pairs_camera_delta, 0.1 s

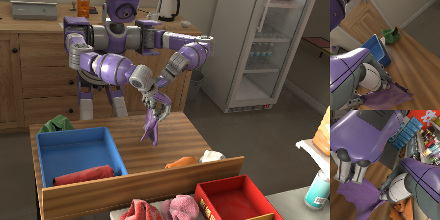R -30 25 1415, -16 84 52, 91 -8 40, 0, tips 14 38 125, 22 50 126, 4 51 125, -12 47 121. L -67 -25 1486, -13 88 45, 91 -8 40, 0, tips 13 -40 125, 23 -50 126, 5 -52 127, -13 -48 122. Base. Camera 927, 16 -84 -52

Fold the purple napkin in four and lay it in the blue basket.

R: position x=-1 y=+1 z=-1 rotation rx=+0.0 ry=+0.0 rz=-0.1 thumb thumb_x=+2 thumb_y=+22 thumb_z=-8 index index_x=-3 index_y=-12 index_z=-5 middle middle_x=+1 middle_y=-6 middle_z=-3 ring ring_x=+0 ring_y=+0 ring_z=+0 | L: position x=-1 y=+0 z=+0 rotation rx=+0.1 ry=+0.0 rz=-0.1 thumb thumb_x=+4 thumb_y=-21 thumb_z=-8 index index_x=-4 index_y=+11 index_z=-5 middle middle_x=+0 middle_y=+9 middle_z=-4 ring ring_x=+0 ring_y=+1 ring_z=-1 | base forward=+10 left=-30 turn_left=+0.1
